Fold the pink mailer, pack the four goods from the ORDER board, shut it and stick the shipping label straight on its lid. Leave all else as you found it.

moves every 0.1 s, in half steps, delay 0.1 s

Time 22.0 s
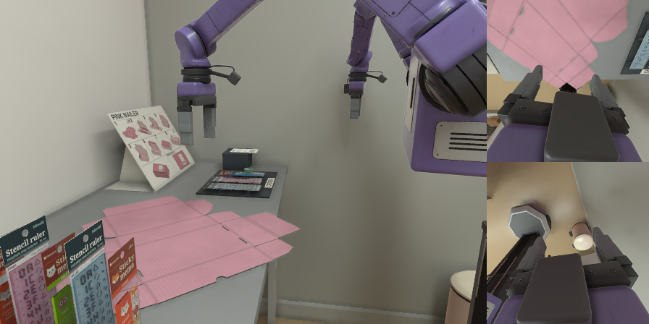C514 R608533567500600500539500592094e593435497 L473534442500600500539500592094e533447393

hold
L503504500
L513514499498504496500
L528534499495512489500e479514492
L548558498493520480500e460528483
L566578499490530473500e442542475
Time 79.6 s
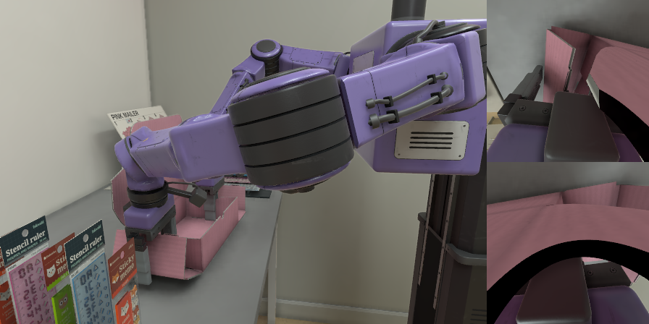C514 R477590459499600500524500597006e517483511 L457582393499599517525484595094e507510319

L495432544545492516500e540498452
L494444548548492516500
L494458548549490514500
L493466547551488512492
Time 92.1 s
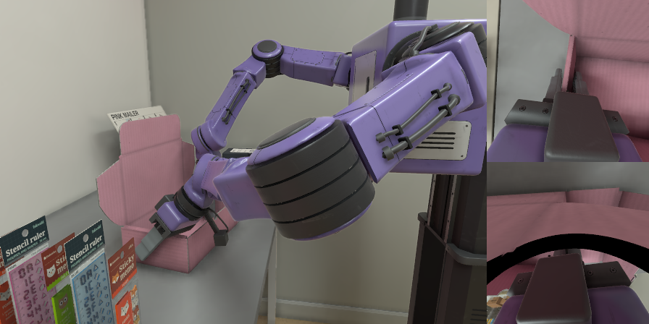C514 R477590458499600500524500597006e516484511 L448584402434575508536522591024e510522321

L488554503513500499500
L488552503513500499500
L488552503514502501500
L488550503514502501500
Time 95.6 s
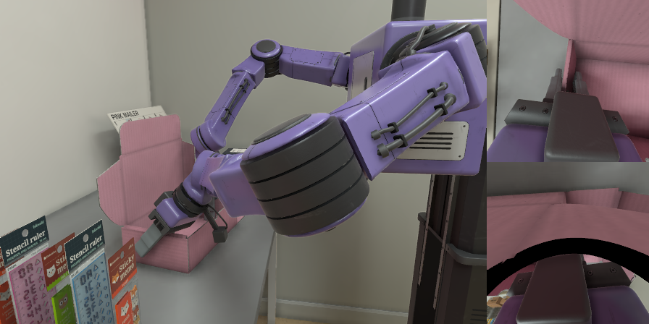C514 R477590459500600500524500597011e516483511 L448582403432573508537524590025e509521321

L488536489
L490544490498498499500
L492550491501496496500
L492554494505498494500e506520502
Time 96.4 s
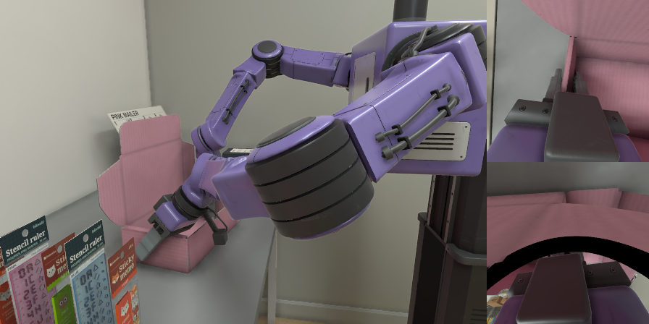C514 R477590459499600499524501597011e516484511 L448584403435576510536519591025e510522321

L491552498510502500500
L491552498
hold
hold
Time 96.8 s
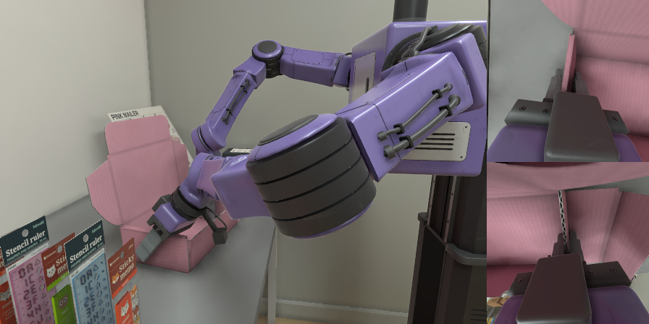C514 R477590459499600499524501597011e516484511 L449585403437577512537516592025e510521320

hold
hold
hold
hold
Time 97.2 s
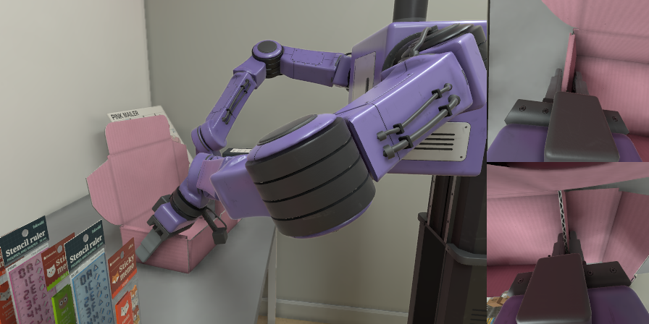C514 R477590459499600499524501597011e516484511 L449585403437577512537516592025e510521321

hold
hold
hold
hold
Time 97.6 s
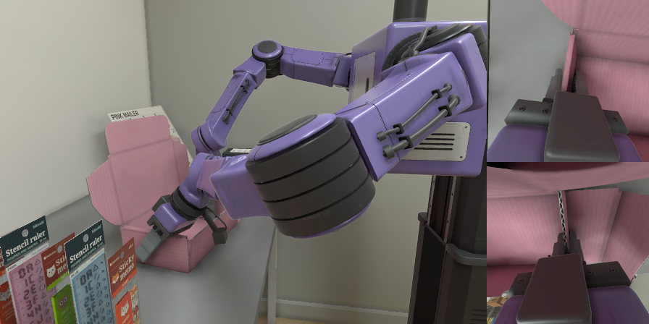C514 R477590459499600499524501597010e516484511 L449585403437577511537516592025e510521321

hold
hold
hold
hold
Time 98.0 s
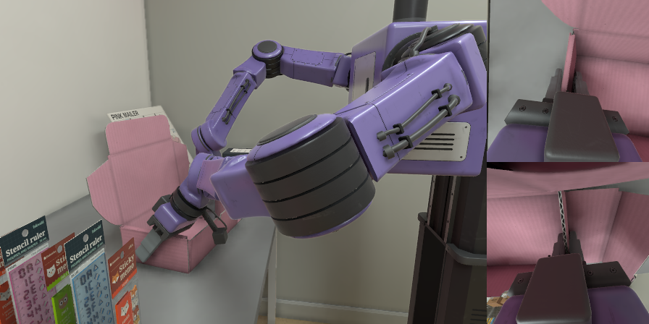C514 R477590459499600499524501597010e516484511 L449585403437577511537516592025e510521321

hold
R497504500501514498504 L490540497
R497490498501526498500 L490530497
R496488495500526497500 L490522497
R495488494 L490516497
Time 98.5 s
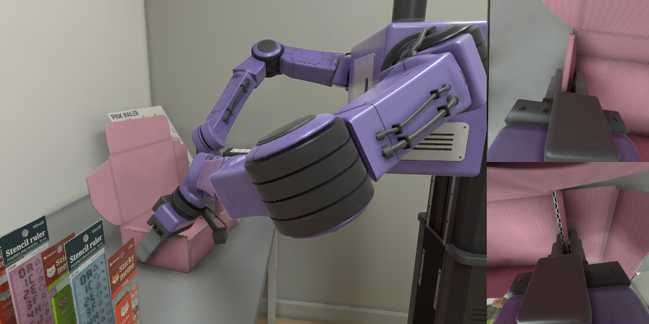C514 R477589459499600500533501594014e517481510 L449585403437577511537516592025e510521320

R495496496501506498500 L488514499
R496500499501502498497 L488514499
hold
R496504499500500500487
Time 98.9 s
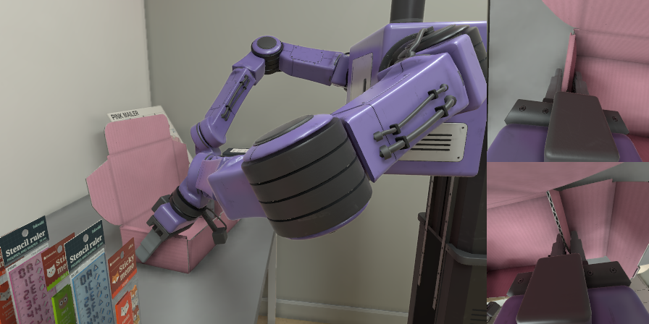C514 R477587458500600500537500593011e517480510 L448585403437577512536515592025e510521320

hold
R496504499
hold
R496504499
R496512499
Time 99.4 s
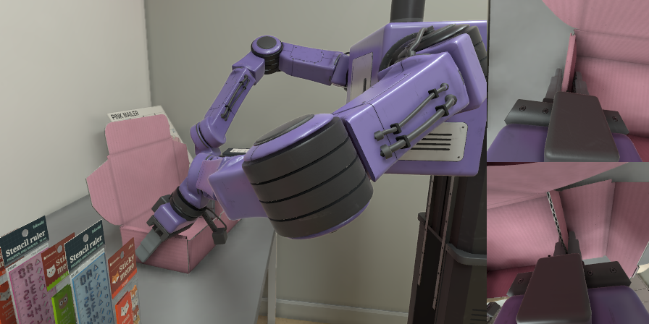C514 R477587458500600500537500593006e517480510 L448585403437577512536515592025e510521320

R496522499
R496528499 L490514497
R496534499 L489514495501504506500
L488514493497504508500
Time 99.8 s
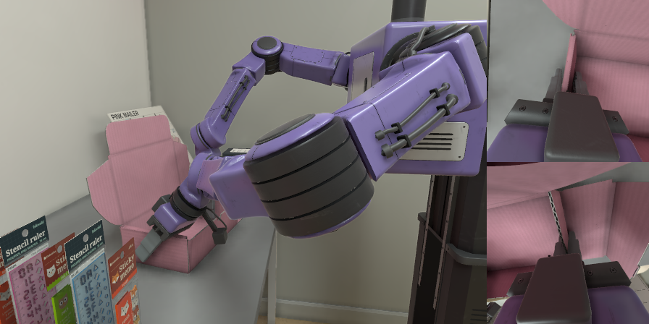C514 R477588458500600500537500593006e516481509 L448585403437576512536515592025e510521320

L485514489494504508500
L485514489492504507500
L485514487492504507500
L485516489
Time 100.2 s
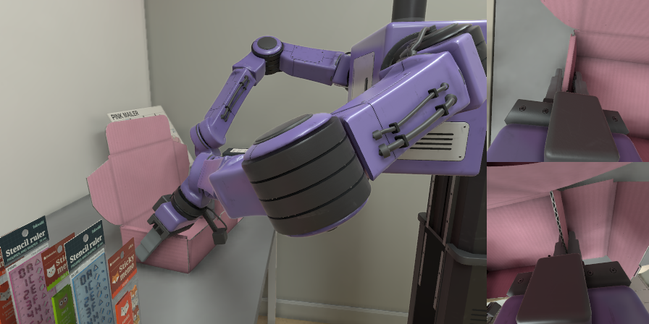C514 R477588458500600500537500593006e516481509 L448584402435576508536521591024e509521321

L485522489
L487528491
L487536491
R498534503 L487542491502502504500
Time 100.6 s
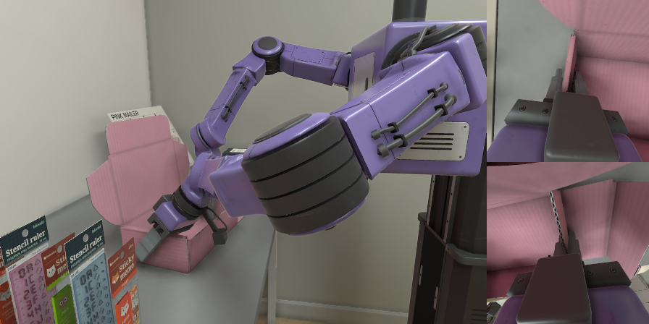C514 R477588458500600500537500593006e516481509 L448584402435575507536522591024e509521321

L487548491503502502500
L489550492
L487550491
hold
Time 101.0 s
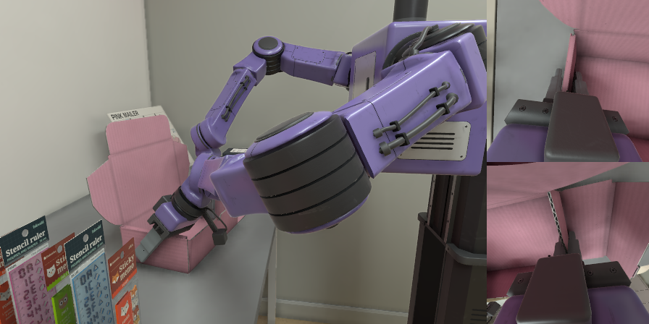C514 R477588458500600500537500593006e516481509 L448585402435576508536521591024e509521321

hold
hold
R497536500501500498507 L486548492
hold
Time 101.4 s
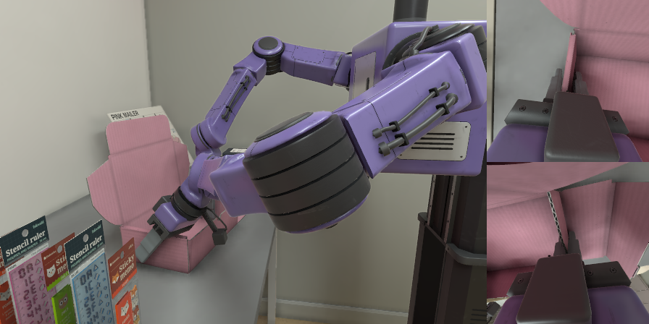C514 R477588458499600500537500593007e516481509 L448585402436576507536522591024e509521322

R497538500 L486548492
R497536498498500499507
R497536500500500497500 L488548493
R496528499 L486548495
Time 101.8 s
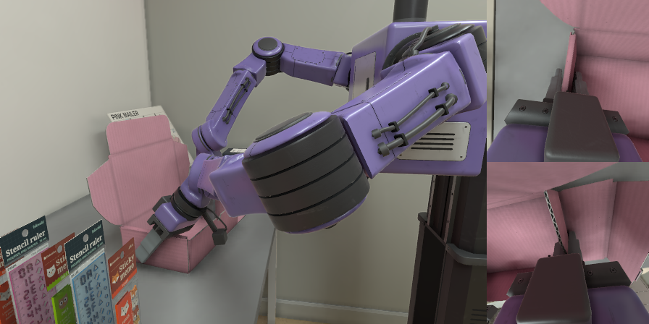C514 R477590458499600500537501593008e516482509 L448585402436577507536522591024e509521322

R494526498 L488548496505502506500
R494524498
hold
L488548496
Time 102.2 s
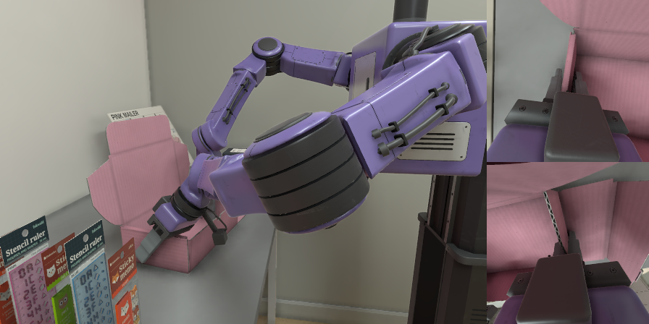C514 R477590458499600500537501593008e516482509 L448585402436577507536521591024e509521322

hold
hold
hold
hold
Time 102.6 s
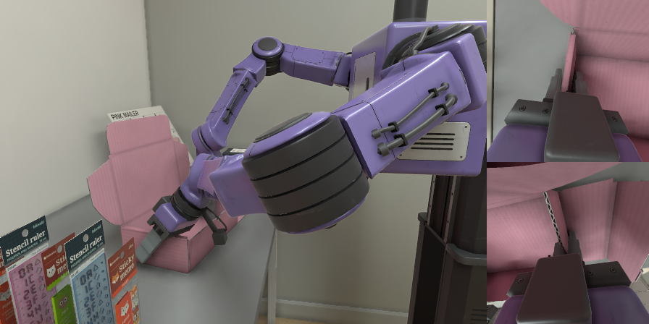C514 R477590458499600500537500593008e516482509 L448585402436577507536521591025e509521322

hold
hold
hold
hold
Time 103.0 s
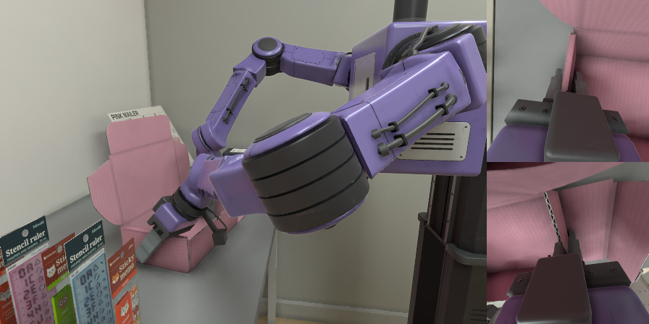C514 R477590458499600500537500593008e516482509 L448585402436576508536521591025e509521322

hold
hold
R494520498500500497510 L490548497506502505504
R494514498500500497505e499508504 L488548499509502504500
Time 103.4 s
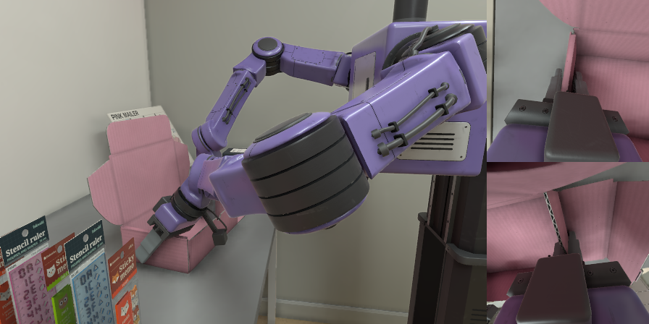C514 R477590458499600499537501593018e516482509 L448586402436577508537521591029e509521322

R494504501e502500507 L490548500511502505500e515522493
R494492501e504494508 L488546499511502505500
R494488495e504492505 L488546499510500507500
R492490497 L487546498510500507500
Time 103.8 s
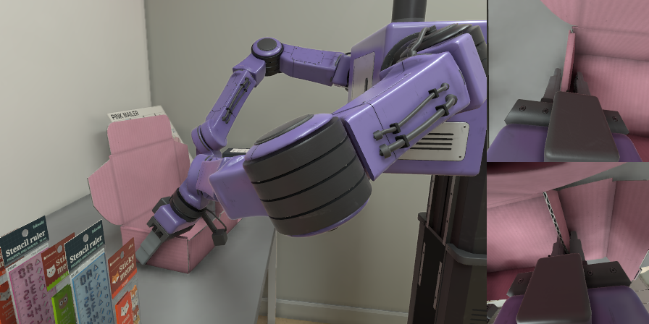C514 R477588458500600500537500593013e517481510 L449586403439578511538517591029e510521321

hold
hold
R491506498500500500497 L486544495
hold
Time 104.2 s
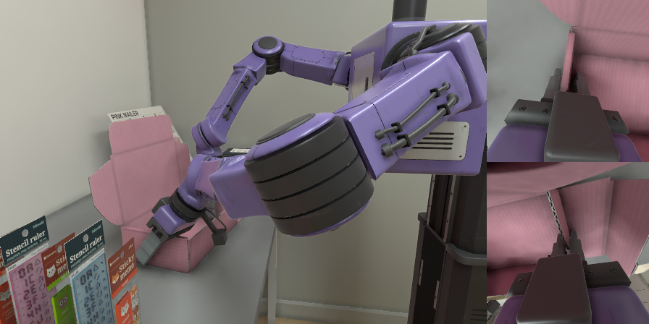C514 R477587458500600500537501593009e517481510 L449586403439578512538516591029e510521321

R493506500501500498497
hold
hold
hold
hold
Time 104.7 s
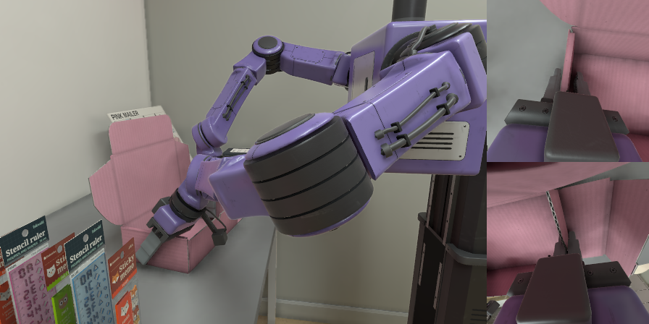C514 R477587458499600500537500593007e517481510 L449586403439578512538516591029e510521321

R491514498
R491524498
R491532498
R493540500
R493542502
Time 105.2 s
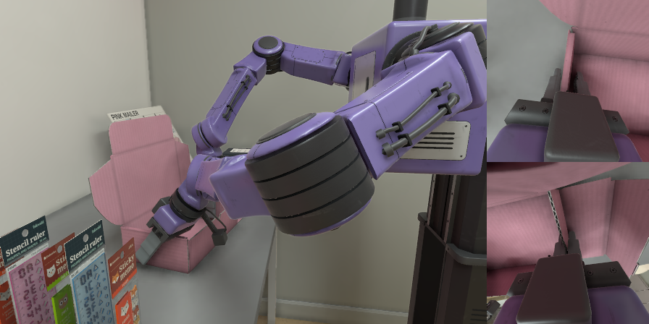C514 R477587458499600500537501593007e516481509 L449586403439578512538516591029e510521321

hold
hold
hold
hold
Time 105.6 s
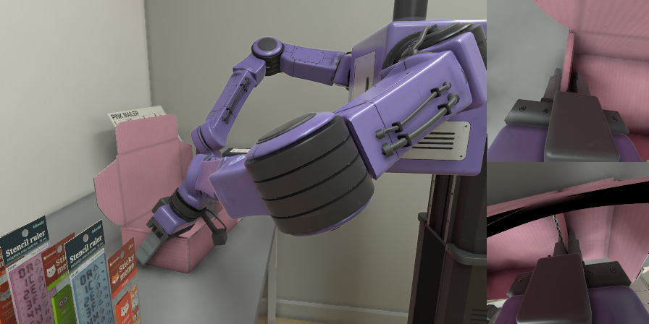C514 R477589458499600500537500593007e516482509 L449586403439578512538516591029e510521321

R493528502 L487532498511498508500
R493530502 L489518502516498505503
L490504503522498504500
L489494505526498502516
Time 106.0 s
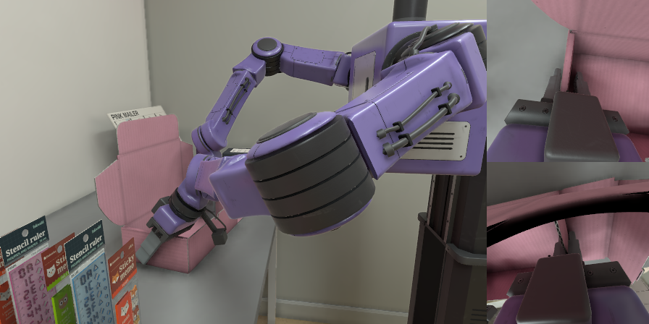C514 R477590458499600500537500593007e516482509 L449586403440579515538512592032e510521320

R495526504 L489486502523498502500
R495524504 L488482499519500501500
L492486501
hold
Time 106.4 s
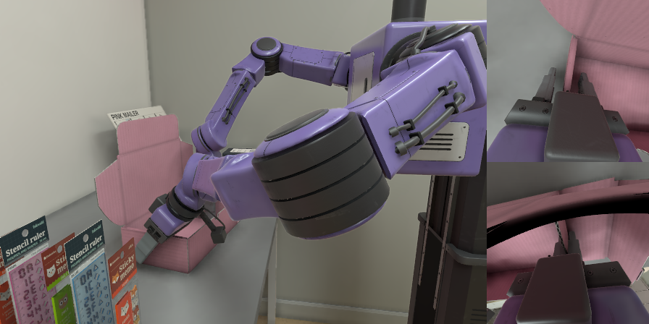C514 R477590458500600500537500593007e516482509 L448583403440577523537501593046e513519316

hold
hold
hold
R494520501 L493512500501500498474
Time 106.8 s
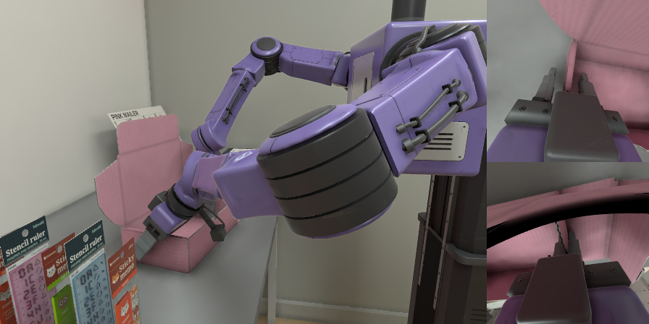C514 R477590458500600500537500593007e516482509 L448582403439576524537500593046e513519316

R494516501 L492516501503500500463
R494510501 L492520501
R494506501 L493520500
R494504501 L493520500500500500500
hold
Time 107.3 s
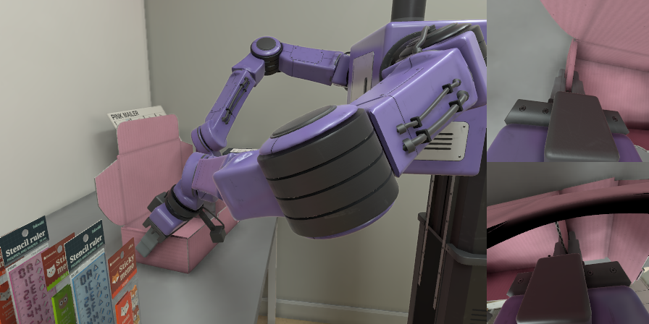C514 R477590458500600500537500593007e516481509 L448582403440576525537499593013e513519316

R494504501498496499500 L500520497500496500500
R496504502498494499500 L508520493500492500500
R497504500498486499500 L522520487500486500500
R500504500500482500500e502510511 L539520481500480500500e517520490
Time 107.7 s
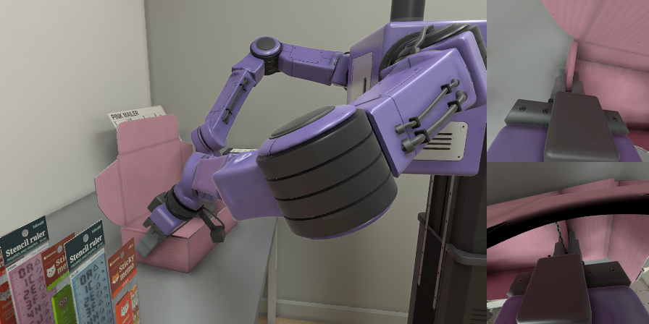C514 R477590458500600500535500594007e516481509 L448582403439575524536499593014e513519316

R504504501500478500500 L555520476500476500500
R507504500500476500500 L559520477501476498500
R504504501500480500500 L551520481501480498500
R503504500500486500500 L538522486501486498500
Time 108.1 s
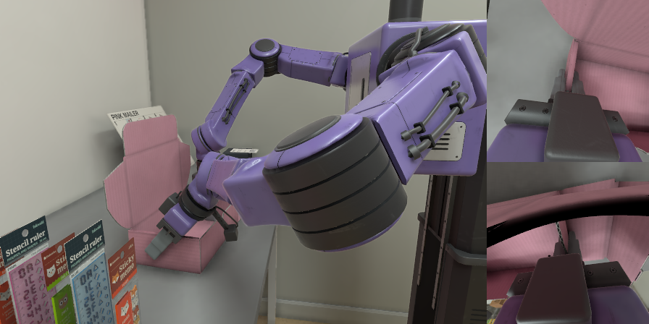C514 R477590458499600500523500597007e517482511 L455582400436575516524500597014e516521314

L525530493
R500504500500498500513 L516538495
R500502500
R500492500500500500523 L515540496500496497500
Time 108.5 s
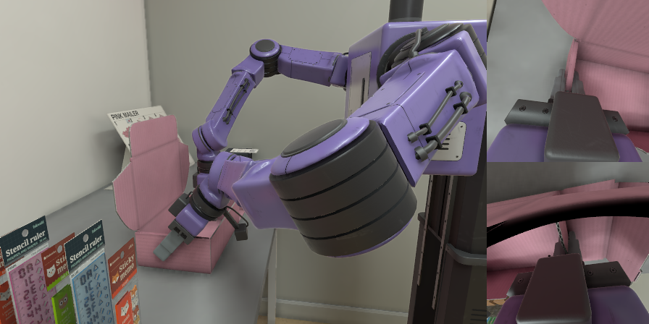C514 R478590458499600500519500598019e517482511 L458582399435575514521500598014e516521314

R500452500
R497408500498500499525e527446525
R499382514492500501500e544442552
R502386534483500503531e561454582
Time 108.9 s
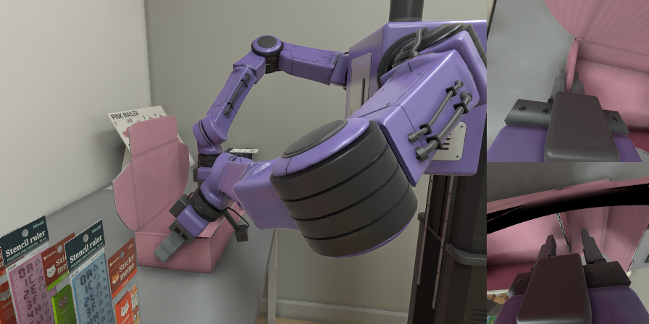C514 R478583458499600500519500598063e518478512 L458583399435575514520500598014e517522314

R506414566468500506500e588488624
R509446589458500506500
R508476573465500507500
R502492541480500503500
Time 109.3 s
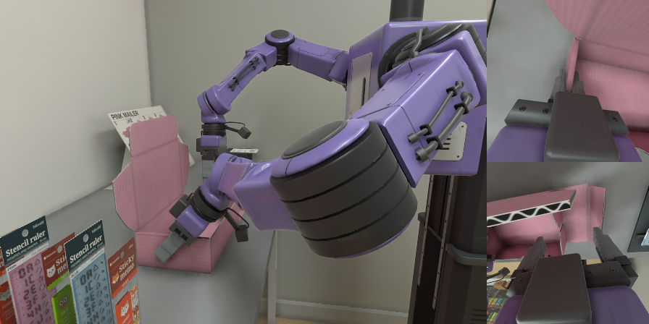C514 R479566470496598481519519596094e535476536 L458583399435575514520500598014e517522314

hold
hold
hold
R500500500
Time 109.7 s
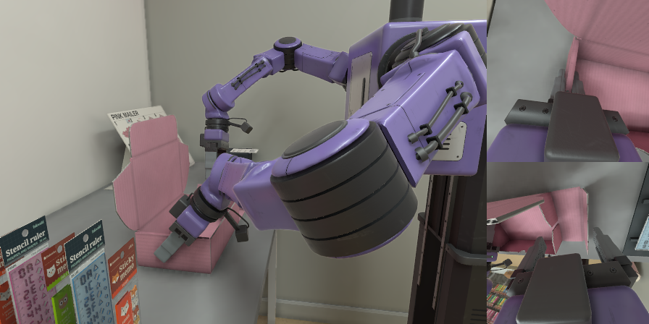C514 R479566472495597476518525595094e537477538 L458583399435575514520500598014e516522314

R499520502500502500500 L507534498500498497500
R499552502497504500500 L497532500501502498500
R495568486498506499500e475530489 L492532501501504498500
R486552458501504498500e458518466
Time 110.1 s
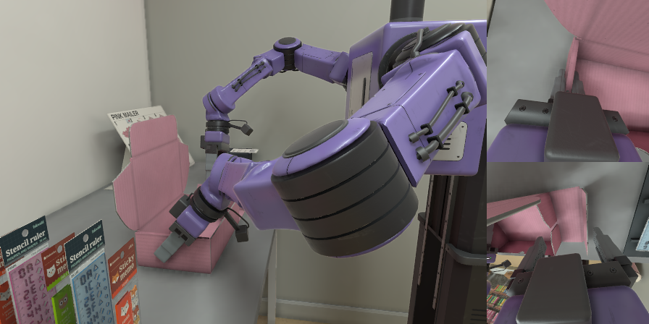C514 R480570473495597475520525595094e535479537 L458583399435575514521500598014e516521314

R481538449510502497500e446502445
R484538461522500494500e443494433
R489556487530500492500 L493532500
R495574506530500492500
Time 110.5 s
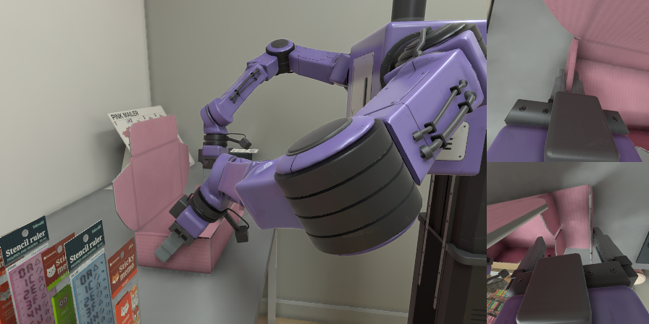C514 R478577466496598483521518596094e526480527 L458583399436575515522500598013e516521314

R497576510522500494500
R497562510
R495538504
R494518495
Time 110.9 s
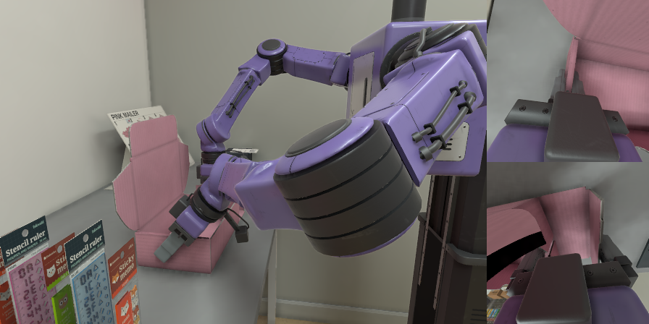C514 R479587467499600495522505597094e521482520 L458583399435575515522500598013e516521314

R490502490503500500500
R492492491508500499500e492496484
R490478493511500498500
R489458487
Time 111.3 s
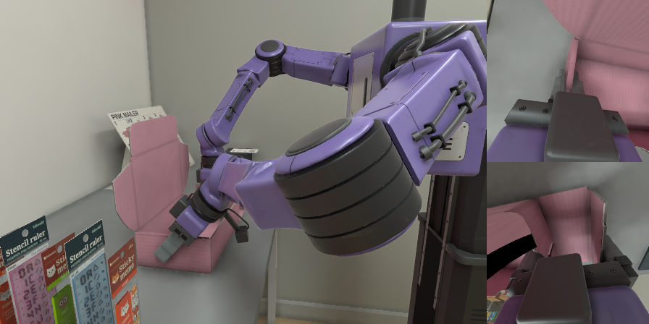C514 R479589467500600497522503598094e520482519 L458583399435575515522500598013e516521314

R488444479
R485436467
R484440458
R483448453e497478478
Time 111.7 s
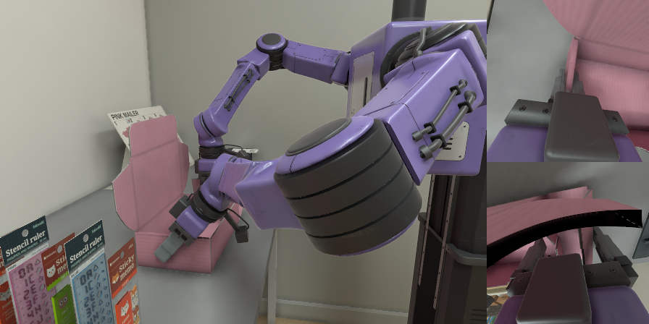C514 R478579463500600501522499598094e521475515 L458583399435575515522500598013e516521314

R482466460
R486482472
R494500508
R506514556
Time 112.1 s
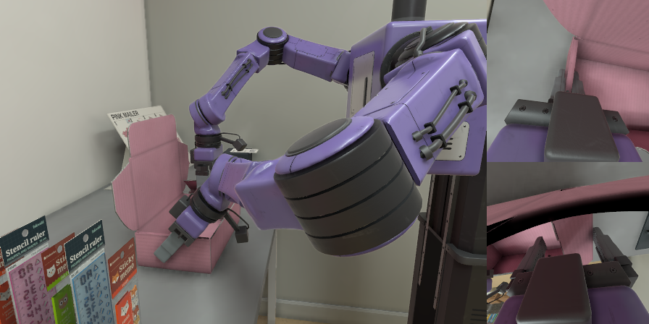C514 R477573457500600500522500598094e520474513 L458583399435575515522500598013e516521314

R511544580498500499500e525520561
R509580569493500500500
R503596537492500501500
R495580506492500501500
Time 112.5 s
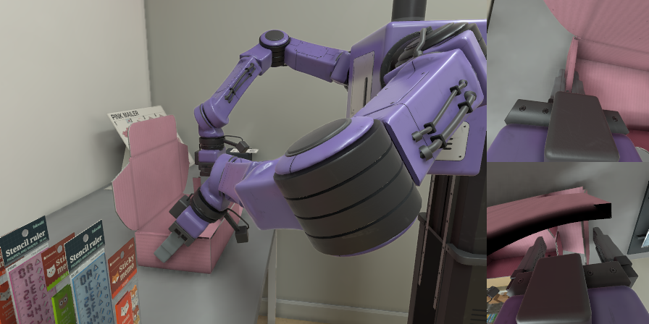C514 R479580468500600498522502598094e523479521 L458583399435575515522500598013e516521314

R488534486491500506500
R483480475485500514500
R480444470478502523500e531476535
R475426469470504530500e547474554
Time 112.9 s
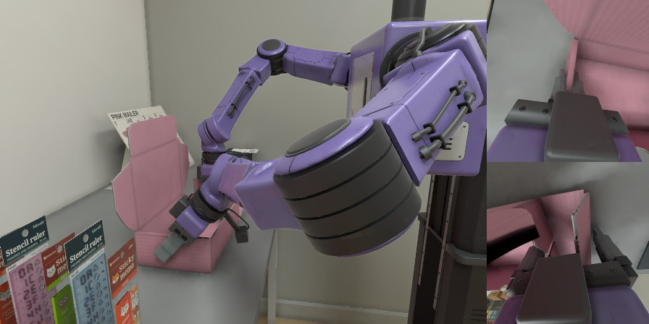C514 R478584466494599491521510597094e524479524 L458583399435575515522500598013e516521314

R473430465465506534500
R471440461462508534500
R470454460462510534500
R470464460462510534500e532514538
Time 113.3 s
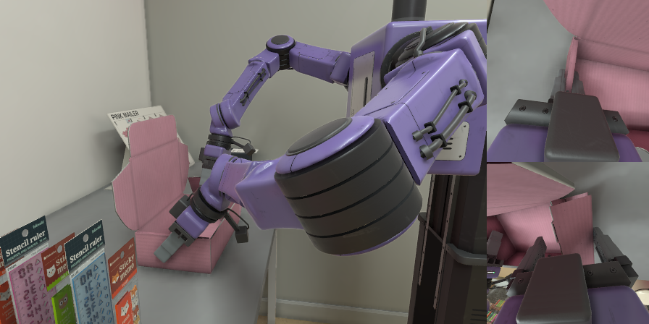C514 R475573461476594475521530593094e530477531 L458583399435575515522500598013e516521314

R470474466461512533492e531536542
R475484477461514533500e539570556
R481500489466514530482
R487512501475514527500
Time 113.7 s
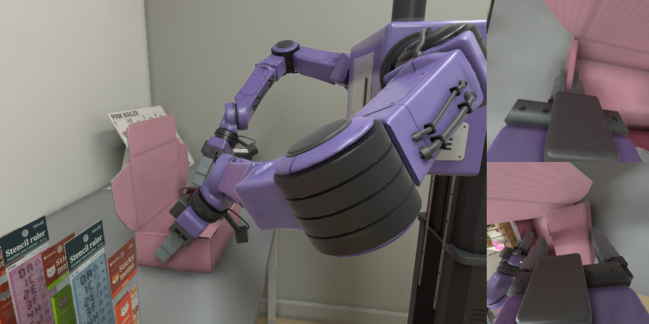C514 R471567455454577456518557580073e537486540 L458583399435575515522500598013e516521314

R491522508493512520488
R495528511511512515500
R492532504527512510492
R492536501538512508500
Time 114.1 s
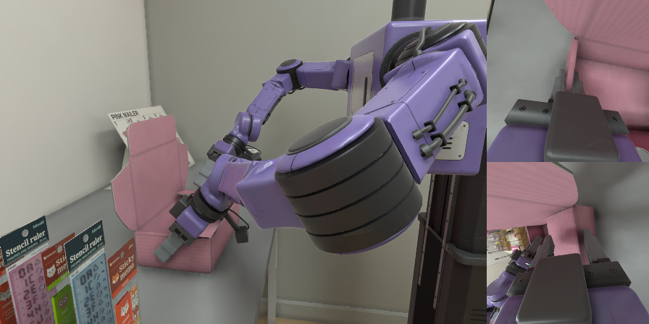C514 R471570456442570458517561577052e540496544 L458583399435575515522500598013e516521314

R493540500547512507494
R493542502552510506500
R492546501555508506491
R494546505558506505500
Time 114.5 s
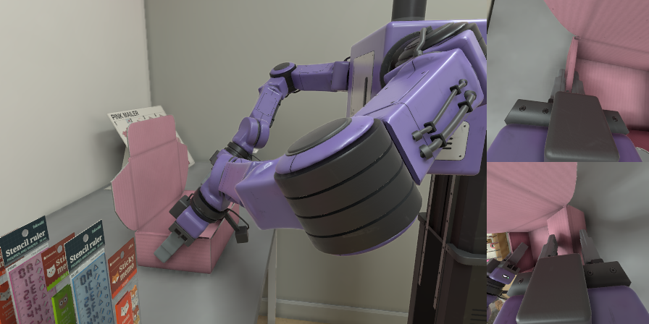C514 R471575457436575482520539590038e531497536 L458583399435575515522500598013e516521314

R494546505556504501490
R495538511551502498489
R494534508543500492497
R495532514540500490500
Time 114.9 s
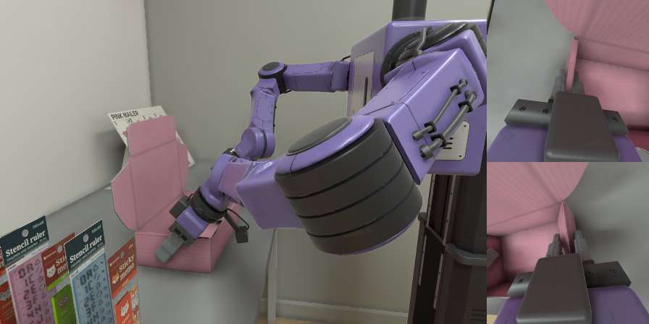C514 R471579457433574507522511597026e521497524 L458583399435575515522500598013e516521314

R494538515531500488500
R494546515523500489500
R495554514512500491497
R493556512509502492500
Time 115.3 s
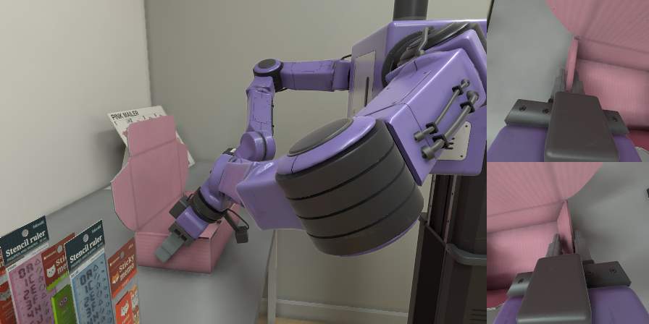C514 R471580457435574517522497598027e519496519 L458583399435575515522499598013e516521314

R493554512
R495548514
hold
hold
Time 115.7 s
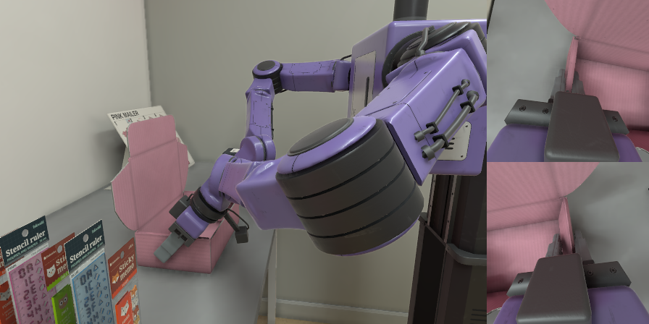C514 R471582458435574518522496598027e518498518 L458583399435575515522500598013e516521314

hold
hold
hold
R493534510
